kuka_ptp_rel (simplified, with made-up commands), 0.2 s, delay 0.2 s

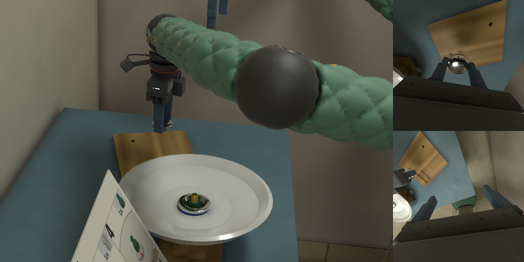R joints 118 33 -92 104 -65 97 -108, 686 -47 313, 0 0 -100, 0 -100 0, 110. L joints 119 42 -116 108 108 -78 59, 745 178 121, 1 0 -100, 0 -100 0, 48. Torso joints 485. Camera 381 1385 765, 20 -86 -47, -96 -26 6

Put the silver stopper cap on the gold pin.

R: PTP_REL {A1 0.03, A2 -0.02, A3 0.02, A4 -0.08, A5 0.04, A6 0.05, A7 -0.05}
L: PTP_REL {A1 2.39, A2 4.66, A3 -0.50, A4 2.25, A5 0.11, A6 -2.26, A7 -2.02}
L: GRIP(37.9)
SET_torso({t1 -0.9})
